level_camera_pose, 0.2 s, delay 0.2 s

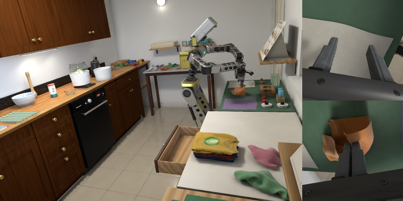R 719 597 1929, 16 93 33, -43 37 -82, 2. L 791 598 2201, -6 99 -14, -93 0 37, 49. Base. Camera 1501, -4 31 95, 99 14 0
R680649732516593533457537418002 L698650800494599486407500537049 B500500500

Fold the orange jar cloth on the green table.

R680649732516593533457537418000 L695654785496599489407500537040
